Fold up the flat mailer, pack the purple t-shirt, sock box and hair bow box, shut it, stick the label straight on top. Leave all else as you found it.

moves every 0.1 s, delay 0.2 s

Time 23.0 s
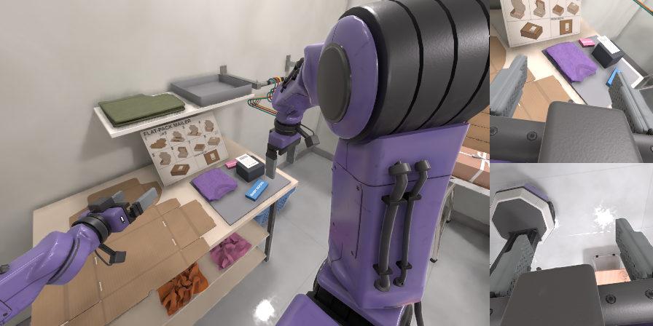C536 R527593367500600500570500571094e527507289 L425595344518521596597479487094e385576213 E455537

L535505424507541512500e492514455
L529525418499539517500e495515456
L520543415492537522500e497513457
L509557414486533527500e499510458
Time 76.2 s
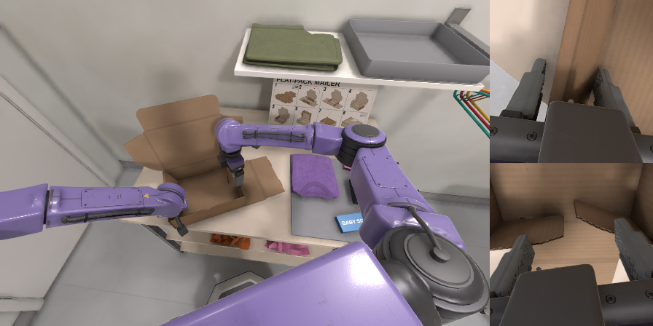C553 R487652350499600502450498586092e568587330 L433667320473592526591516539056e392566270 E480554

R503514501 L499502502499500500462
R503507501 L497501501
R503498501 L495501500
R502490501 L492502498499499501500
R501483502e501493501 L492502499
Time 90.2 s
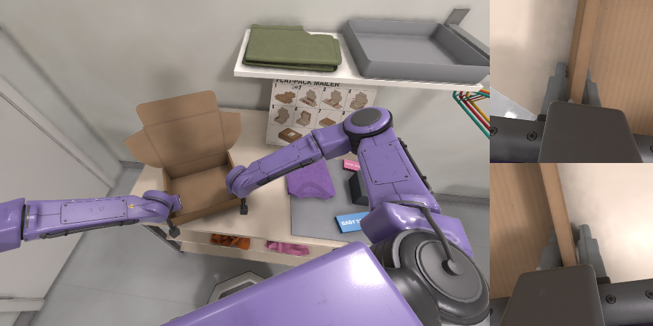C553 R492667347493589545595492530019e568577331 L430667324484590542594500535013e384567264 E480554

hold
hold
R499513503503500500508
hold
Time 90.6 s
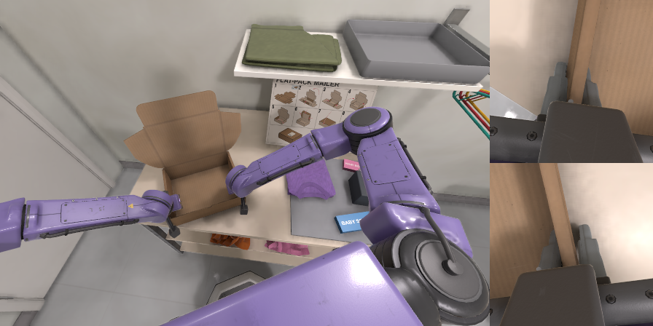C553 R492667347493590544595492530019e568577332 L430667324484590541594500535013e384567264 E480554

hold
hold
R501514503503501498526 L498511501501499504531
R502515504504502496500 L495513501499497508500
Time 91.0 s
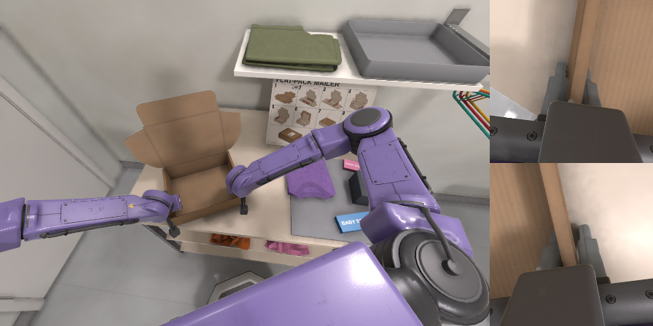C553 R492667347493590544595492530018e568577331 L430667324484590541594500535013e384567264 E480554

R504515504505504494500 L492514500497494513500
R505515505506505492500 L490514500497492515500
L492514501498493513500
R503515504 L494514502
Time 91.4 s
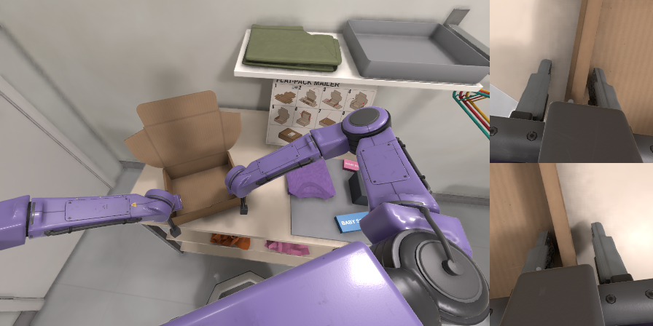C553 R493667347496589544595490530044e567577332 L429667324479590539593506536044e386567266 E480554

hold
hold
hold
R499509504503502500500 L499508504502497503500
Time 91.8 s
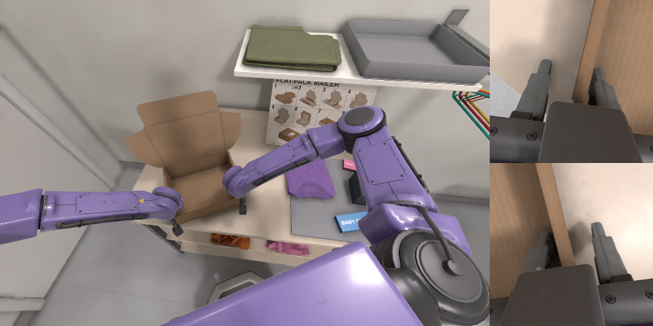C553 R494667348501589546595485528044e565576333 L428668324471589535591514539044e389566270 E480554

R498503504503501501500 L500501504503498501500e501502501
R496496504502500503500 L501495505503498500500e498499498
R496491504503499503500 L502490505504499499500
R496491504502499503500 L501490504
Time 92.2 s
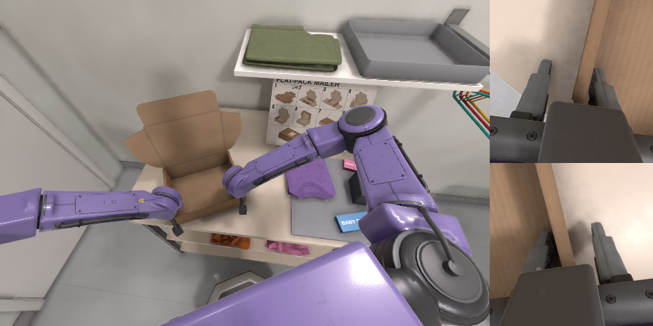C553 R494667347500589545595485528044e565576332 L428667323471589535591514539044e389566269 E480554

R498493502
hold
hold
hold
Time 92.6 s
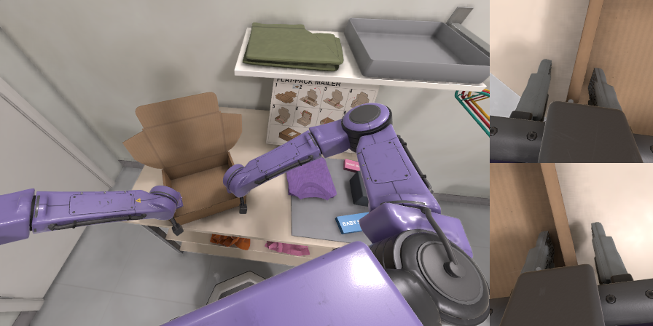C553 R493664347497589546595488529044e567574330 L429664323472588537591512540044e389565266 E480554

hold
R500501500
hold
L500500499
